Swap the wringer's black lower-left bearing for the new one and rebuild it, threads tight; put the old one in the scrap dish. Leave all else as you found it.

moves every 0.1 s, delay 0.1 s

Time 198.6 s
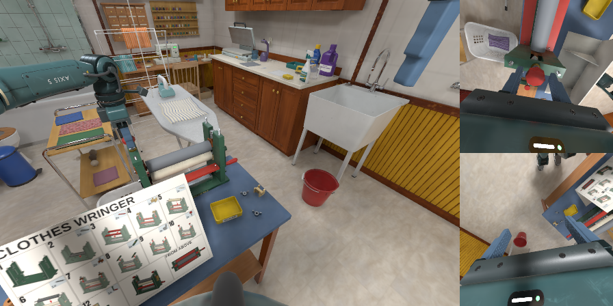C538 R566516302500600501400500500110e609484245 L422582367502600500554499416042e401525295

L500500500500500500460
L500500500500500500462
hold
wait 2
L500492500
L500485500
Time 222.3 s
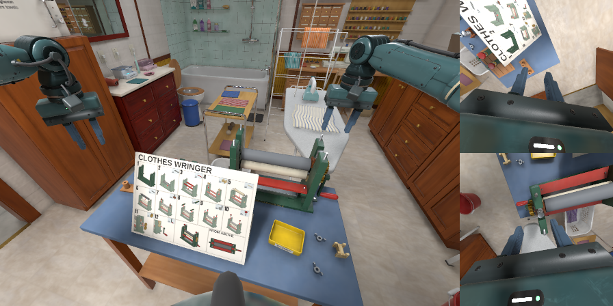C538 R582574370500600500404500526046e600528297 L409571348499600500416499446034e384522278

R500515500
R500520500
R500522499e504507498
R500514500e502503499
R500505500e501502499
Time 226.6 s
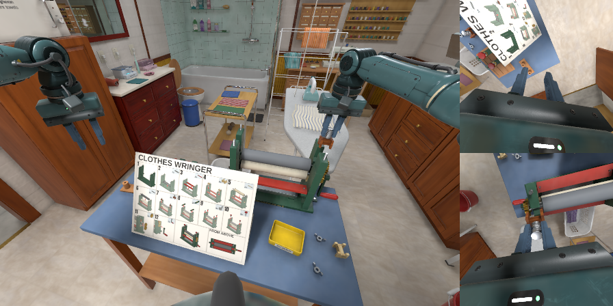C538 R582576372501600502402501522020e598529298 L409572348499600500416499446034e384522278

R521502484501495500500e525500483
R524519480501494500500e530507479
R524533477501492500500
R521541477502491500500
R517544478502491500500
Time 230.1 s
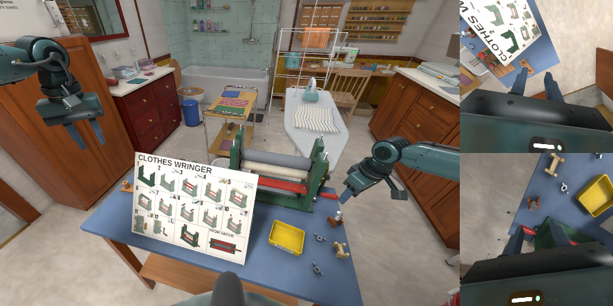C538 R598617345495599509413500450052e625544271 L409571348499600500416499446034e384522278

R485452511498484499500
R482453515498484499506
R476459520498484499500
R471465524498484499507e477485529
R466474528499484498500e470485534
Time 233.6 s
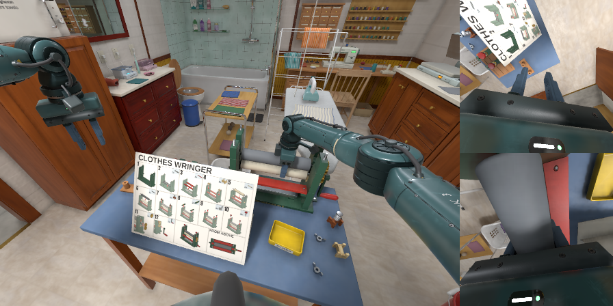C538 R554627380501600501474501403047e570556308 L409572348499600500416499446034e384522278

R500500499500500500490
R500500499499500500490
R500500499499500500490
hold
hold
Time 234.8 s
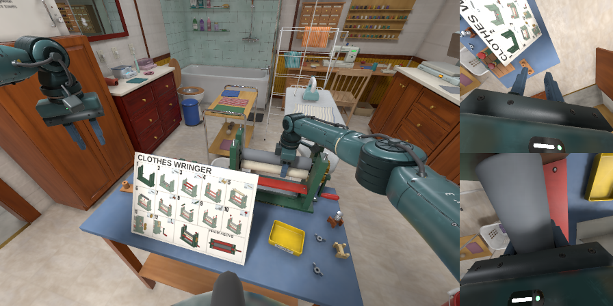C539 R554625379502600499474500403047e572553308 L409572348499600500416499446034e383522277

R498455500e511474500
R500452500
R500454500
R499457500
R499457500
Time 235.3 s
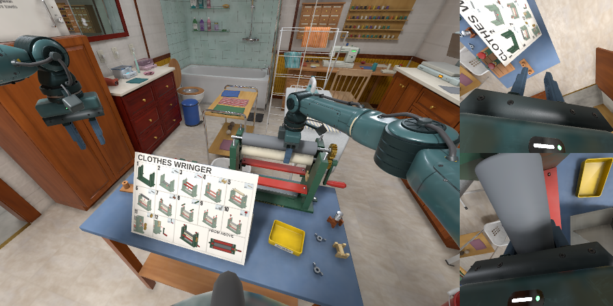C539 R554605379501600500474500403047e576542308 L409571348499600500416499446034e383522277

R499456500
R499456499
R499458499
R500460497e501481497
R504460488501501500500e517479492
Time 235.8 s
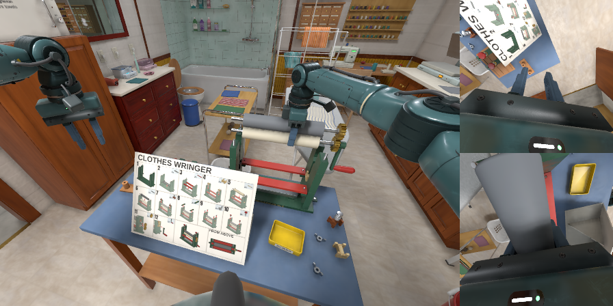C539 R554586379501600500474500403047e577534307 L409571348499600500416499446034e383522277

R508459478501502500500e530478487
R512460469500502500500e536481483
R513461463500502501500e539481479
R515464460500502501500e539481475
R515466459499502500500e535486474
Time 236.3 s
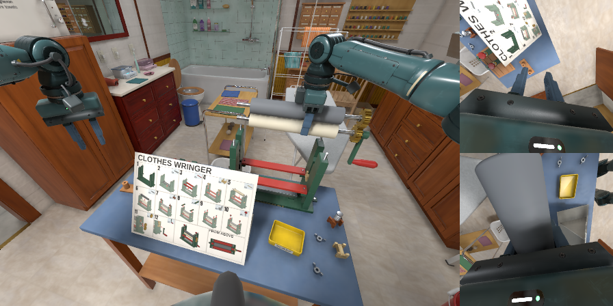C539 R560567363501600501470501405047e597524297 L409572348499600500416499446034e383522277

R514469461499502500500e530491476
R512473465500502500500e526491476
R510478472e520493480
R507482479500501500500e513495486
R503487489e506497493
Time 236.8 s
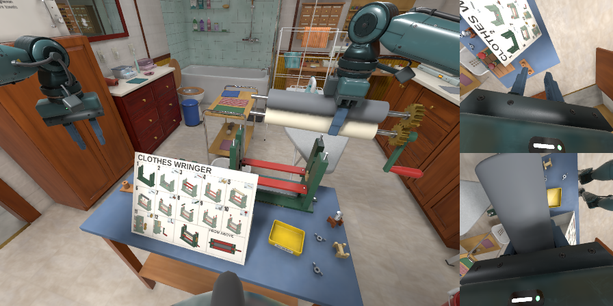C538 R567558347501600500467501406047e609521287 L409571348499600500416499446034e383522277

R500491496e501497498
Re499498500
hold
hold
B500500499
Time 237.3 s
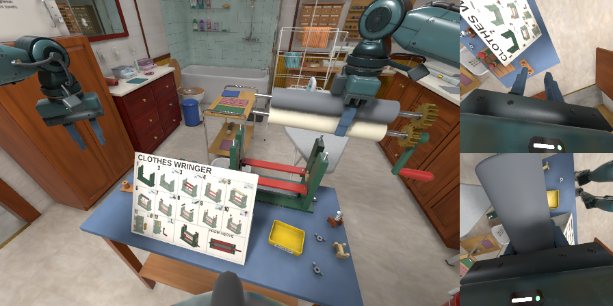C539 R567557345501600500467501406047e610521286 L409571348499600500416499446034e383522277

B499496494
B499489484
B498482472
B496475463
B495471457
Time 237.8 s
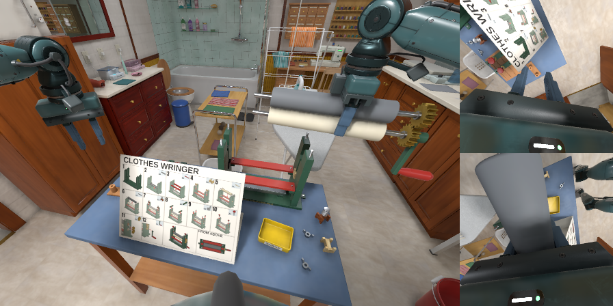C539 R567557345501600500467501406047e607521288 L409572348499600500416499446034e381522275

B495469454
B495470454
B496472458
B497476464
B497482472
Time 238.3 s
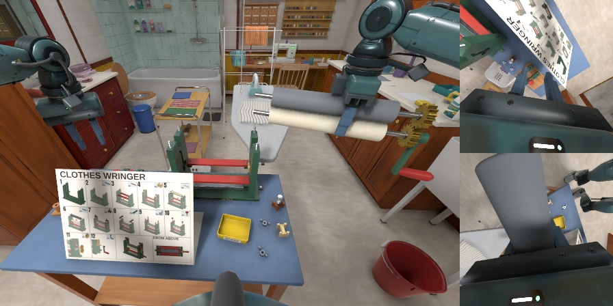C539 R567557345501600500466501406047e609521286 L409571348499600500416499446034e383522277

B498489482
B500495492
B501495492
B502489483
B503481471
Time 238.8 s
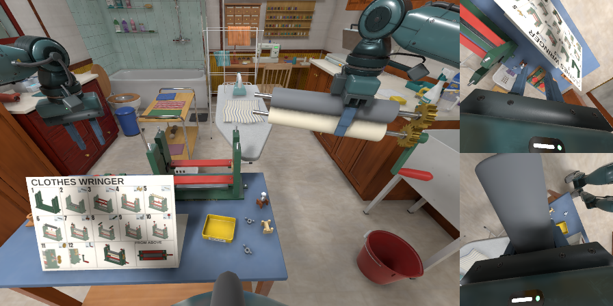C539 R567557345502600500467501406047e611521286 L410572348500600500416500446034e385522277

B503474461
B503470454
B504468451
B504469453
B503472458
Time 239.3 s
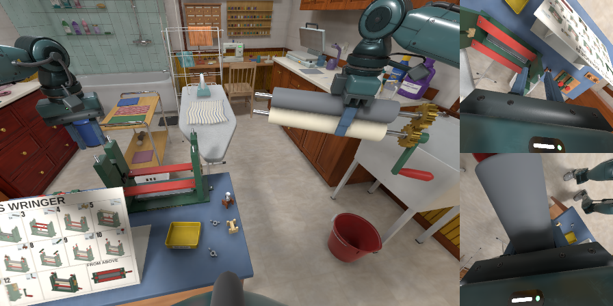C539 R567557345501600500466501406047e607521287 L409571348499600500416499446034e381522275

B502477465
B502484475
B501492487
hold
hold
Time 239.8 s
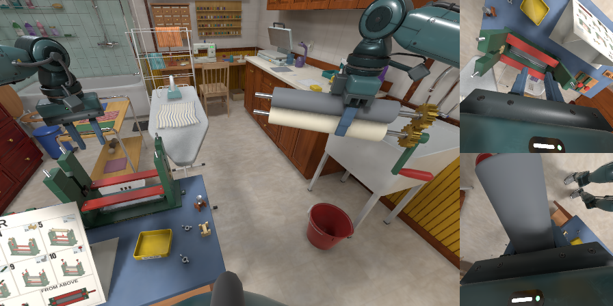C539 R567557345501600500467501406047e610521286 L409571348499600500416499446034e383522277

hold
hold
hold
hold
hold
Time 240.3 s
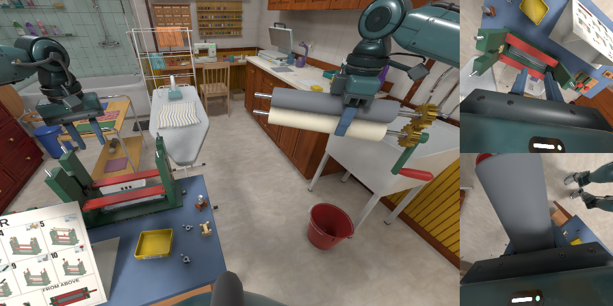C539 R567557345501600500467501406047e610521286 L409571348499600500416499446034e383522277

hold
hold
L494510501503492502503
L487521504505483504507
L480531507507476506500
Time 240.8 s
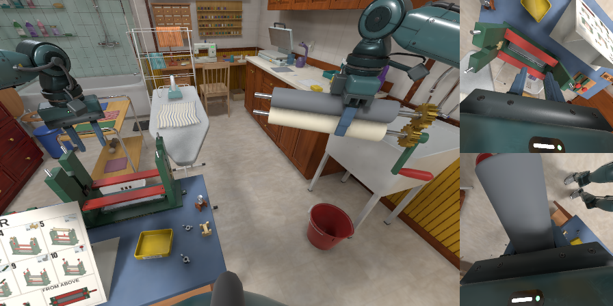C539 R567557345501600500467501406047e610521286 L407576349496600503423499436041e382523277

L476537509508471508505
L474540508508469510500
L473540508507468511504
L473540507506467511500
L474539506505467512500e515512521
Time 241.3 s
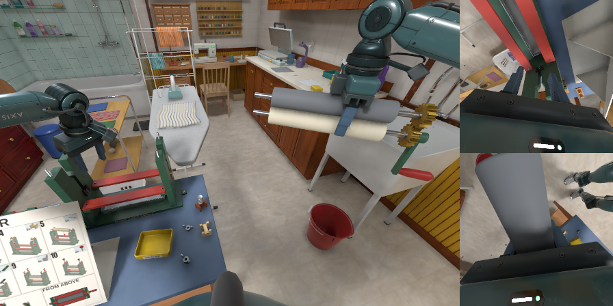C539 R567557345501600500467501406047e610521286 L393598355474596506473499404050e384530281

L474538505503468513500e521513525
L476536505501470512500
L482528503500477509500
L488519501500484506500
L492511500500490504500
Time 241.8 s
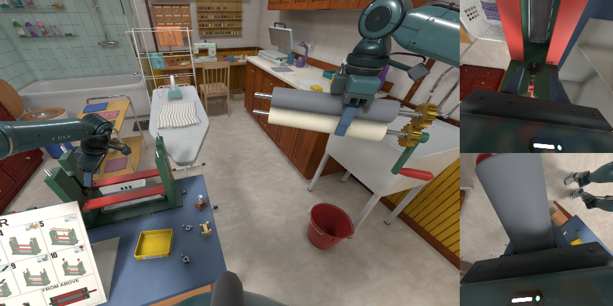C539 R567557345501600500467501406047e610521286 L382616357456589489523499403050e396539293

L495506500500494502500
L497503499500497501500
L499500499
hold
hold
hold
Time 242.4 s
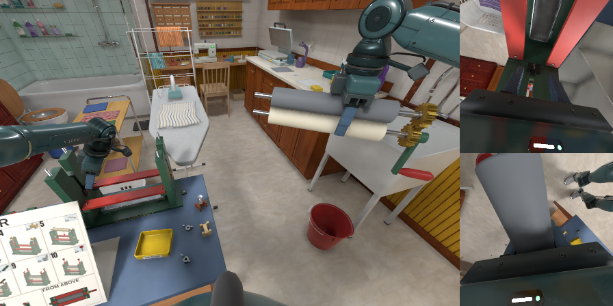C539 R567557345501600500467501406047e610521286 L381618357455588486528500404050e398542295

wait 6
L498499498
hold
hold
hold
L496507499
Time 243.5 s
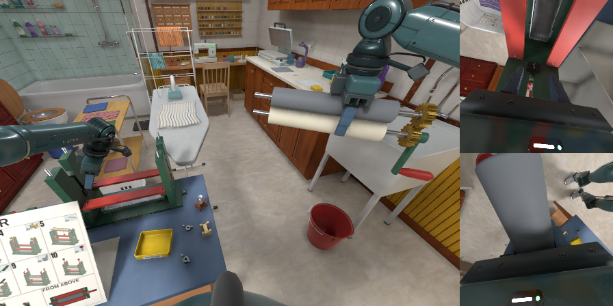C539 R567557345501600500467501406047e610521286 L380618357455588486528500404050e398541295

L492514499501500500500
L490517498
L489515498
L488514497
L489512497
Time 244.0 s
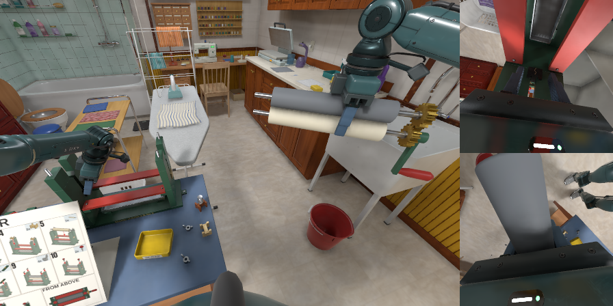C539 R567557345501600500467501406047e610521286 L375626357455588487528500404050e398547295

L493508498
L497502499
hold
L499499498501500500460
L500500499500500500460
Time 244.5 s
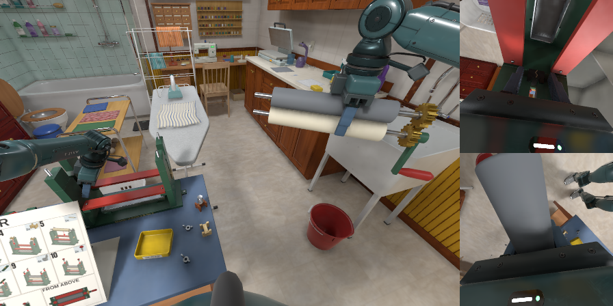C539 R567557345501600500467501406047e610521286 L373628356455588487528501404045e398548295

L500500499500500500460
L500500499500500499464
hold
hold
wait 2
L500487499
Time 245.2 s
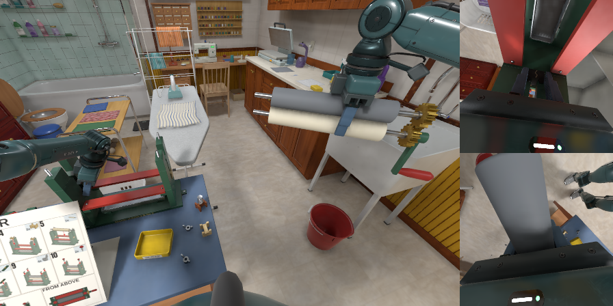C539 R567557345501600500467501406047e610521286 L373628356455589487528500404033e398548295

L500475499
L499467499
L499464498
L500464499
L500465499500499500500
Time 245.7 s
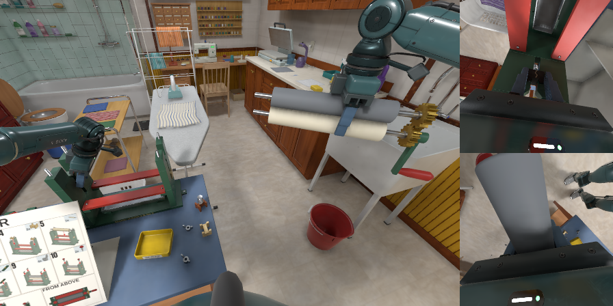C539 R567557345501600500467501406047e610521286 L373611356455589487528500404033e394539292

L499464499
L499463499
L500464499
L500465499e500482496
L502464498e500482495
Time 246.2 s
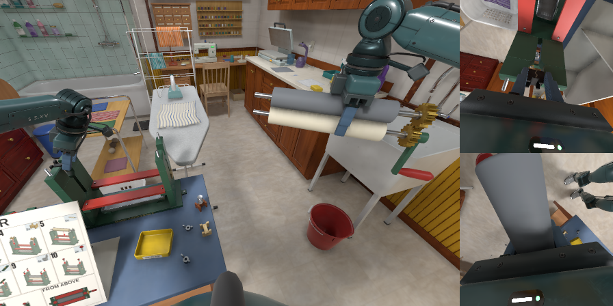C539 R567557345501600500467501406047e610521286 L373593357456589487528500404033e392529289

L506465496500501500500e499482494
L512474492
L519485488500501500500
L528498484500502500500
L536510480500502500500
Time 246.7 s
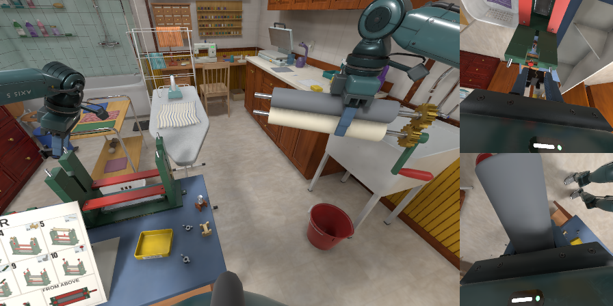C539 R567557345501600500467501406047e610521286 L381580353455589488526501404033e390522285

L539519479500502500500
L538525479500502500500
L537529480500503499500
L536531480500503499500
L535532481500502499500
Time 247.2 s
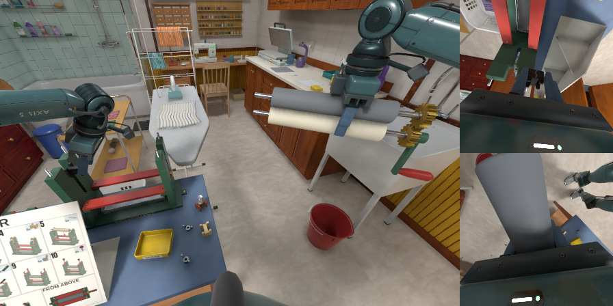C539 R567557345501600500467501406047e610521286 L404594341454588491521501402033e389525285

L534534481500502499500e509508511
L533535482500503500500
L533535482500503500500
L531535483500502499500
L530537483500502499500
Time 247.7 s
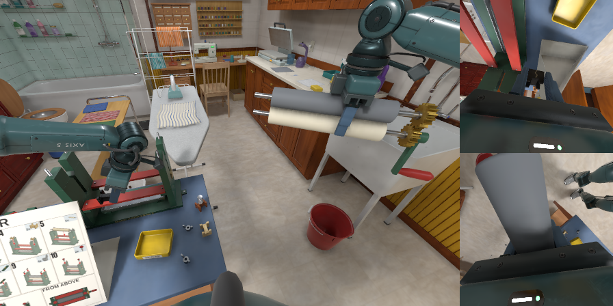C539 R567557345501600500467501406047e610521286 L422614331453588492516500401033e395532292

L530538484500503500500
L529539484500503500500
L527540485500503499500
L523540487
L517535490501502500500e520519510
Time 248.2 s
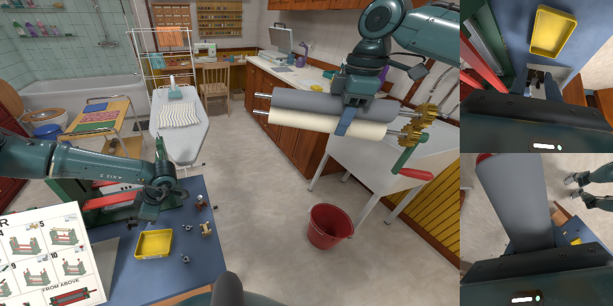C539 R567557345501600500467501406047e610521286 L437634323453588494512500401033e407545300

L511528493
L505515497
L501504499
L499500499
hold
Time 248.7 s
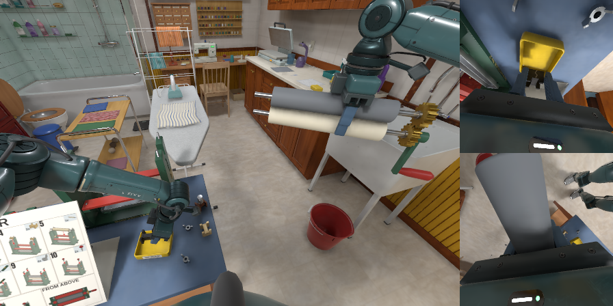C539 R567557345501600500467501406047e610521286 L441644321453588495511500401033e411549302

hold
hold
L501509499
L501518499
L501521499
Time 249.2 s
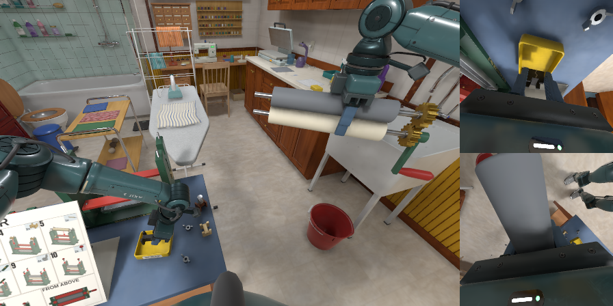C539 R567557345501600500467501406047e610521286 L441648321453588495511500401033e412552302

L500519499e503517498
L500515499e499516496
L500510499e499512497
Le499507498
L499500500
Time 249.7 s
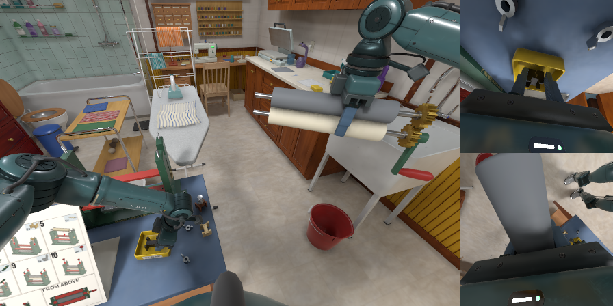C539 R567557345501600500467501406047e610521286 L442655321453588495511500401033e413559301

hold
hold
L500500499500500500510
L500500499500500500509
hold
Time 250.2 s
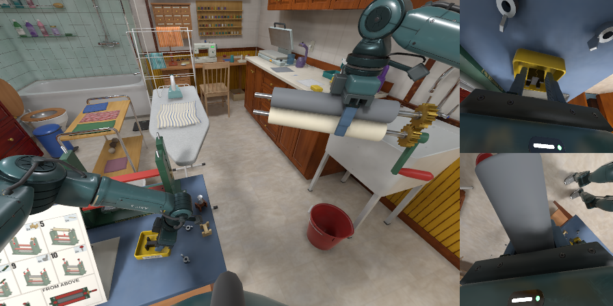C539 R567557345501600500467501406047e610521286 L442655321453588495511500401043e413559301

hold
L500497499
L500487499
L500477500500501500500
L503474501500507500500
L508477502500514500505
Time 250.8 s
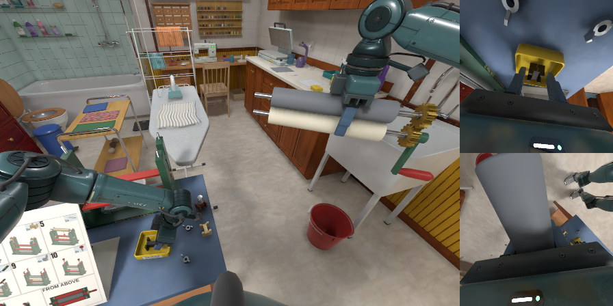C539 R567557345501600500467501406047e610521286 L442649321453588496509500400042e411554301

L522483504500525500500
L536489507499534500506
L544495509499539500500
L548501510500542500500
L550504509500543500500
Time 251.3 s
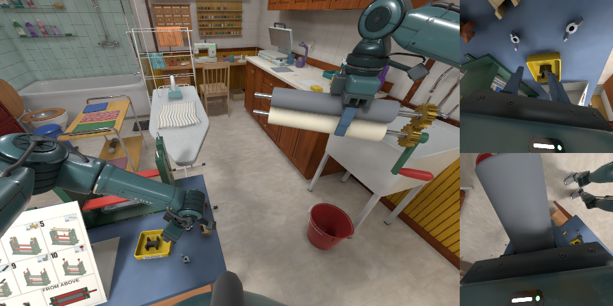C539 R567557345501600500467501406047e610521286 L459642325459588522452499412050e422550306

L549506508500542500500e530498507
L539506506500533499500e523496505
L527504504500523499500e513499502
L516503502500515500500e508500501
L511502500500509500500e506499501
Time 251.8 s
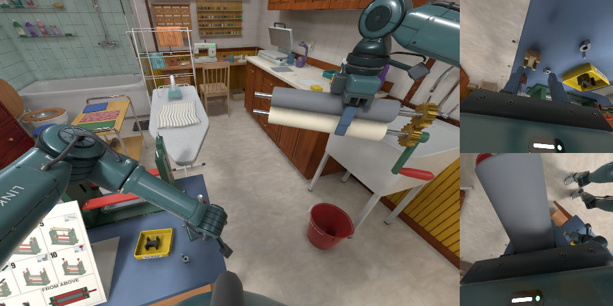C539 R567557345501600500467501406047e610521286 L480646329480588542410500457050e433549308

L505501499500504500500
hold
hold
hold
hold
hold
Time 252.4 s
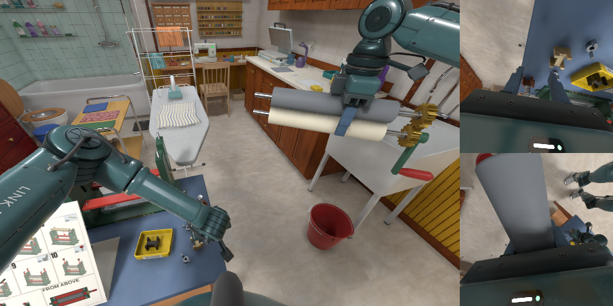C539 R567557345501600500467501406047e610521286 L482646329482588543407499462050e434549308

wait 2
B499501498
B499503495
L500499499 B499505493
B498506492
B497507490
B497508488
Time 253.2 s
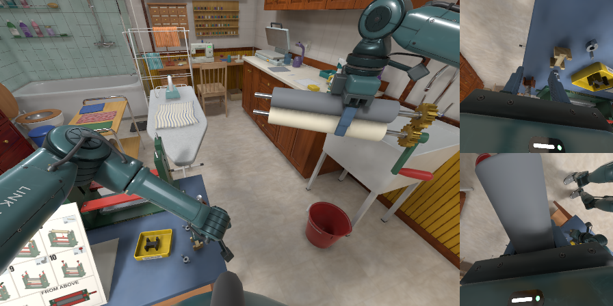C539 R567557345501600500467501406047e610521285 L482646329482588543407499462050e434549308

B497508487
B497509486
B497509486
B497509486
B496509486
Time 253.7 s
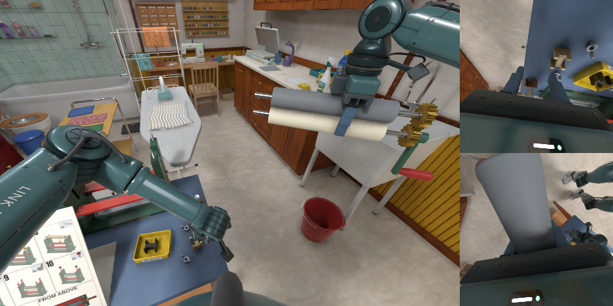C539 R567557345501600500467501406047e610521286 L482646329482588543407499462050e434549308

B496509487
B497508488
B498507489
B498506491
B498505493
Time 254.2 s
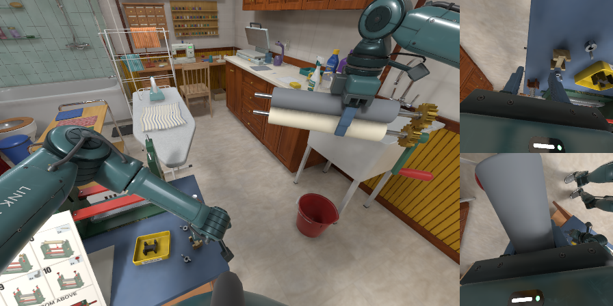C539 R567557345501600500467501406047e610521286 L482646329482588543407499462050e434549308

B499503495
B500502497
B500501498
B499502497
B498504494
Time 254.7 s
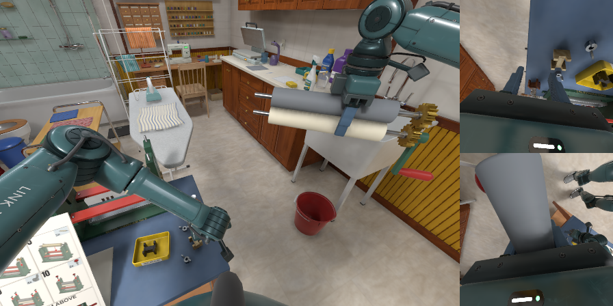C539 R567557345501600500467501406047e610521286 L482646329482588543407499462050e434549308

B498506491
B497508488
B497509487
B497508487
B497507488
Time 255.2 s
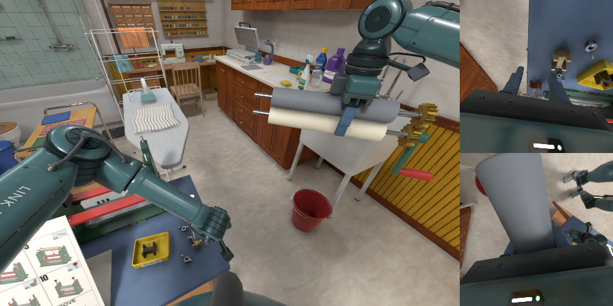C539 R567557345501600500467501406047e610521285 L482646329482588543407499462050e434549309

B498506490
B499505493
hold
hold
hold
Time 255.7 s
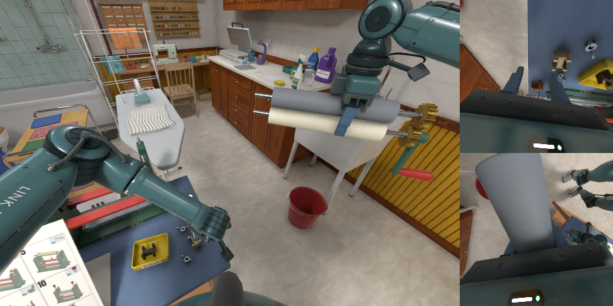C539 R567557345501600500467501406047e610521286 L482646329482588543407499462050e434549308

hold
hold
L493499490500492500500
L486500482501485500500
L486500481501485499500
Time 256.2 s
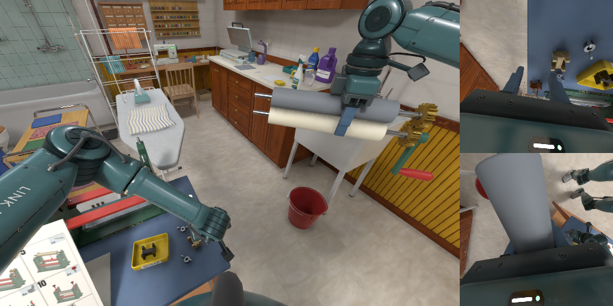C539 R567557345501600500467501406047e610521286 L480646326478588541411499455050e433550308

L488499484500487499500
L491500488500490500500
L494500491500494500500
L497499495500497500500
hold
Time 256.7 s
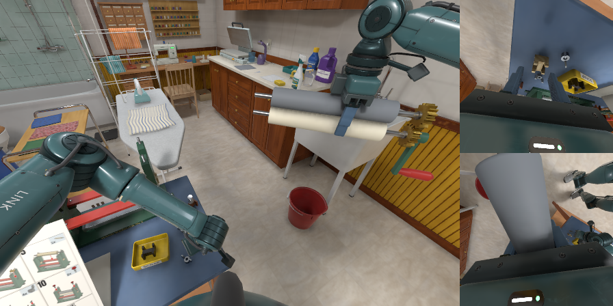C539 R567557345501600500467501406047e610521286 L475646320471588537421500439050e431552308

hold
hold
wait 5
L499507498
L498514497
L498516497
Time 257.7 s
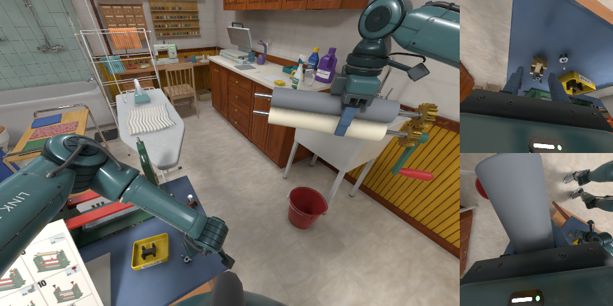C539 R567557345501600500467501406047e610521286 L475649319471588537421500439050e432554308

L498516497
L498516498
L499515498e501514497
L499509499e498511497
hold
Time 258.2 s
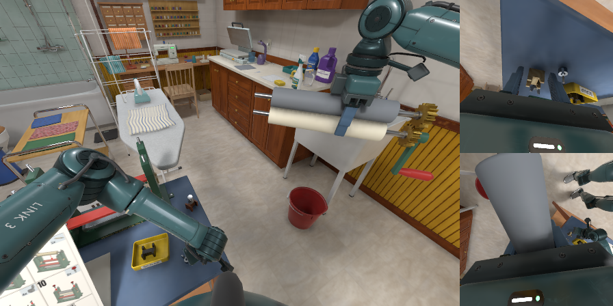C539 R567557345501600500467501406047e610521286 L475657319471588537421500439050e432561306

hold
L500499499500500500460
L500499499500500500460
L500499499501500500460
L499499499501500500460
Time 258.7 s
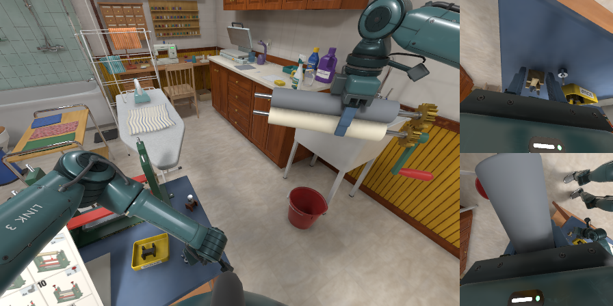C539 R567557345501600500467501406047e610521286 L475657319471588537421500438034e432561306

L499500499500500500466
hold
hold
hold
L499492499
L496483500
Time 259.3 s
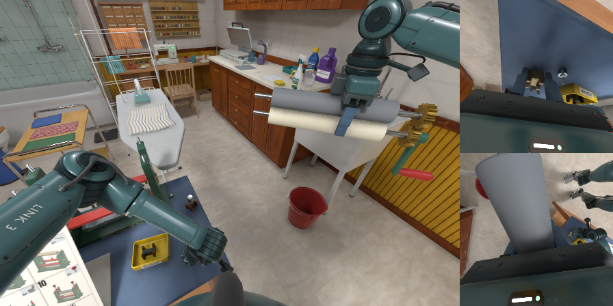C539 R567557345501600500467501406047e610521286 L474656319471588537421500439033e432560306

L487474502
L478469503
L470466505
L465465506e457476489
L462466506e453481483
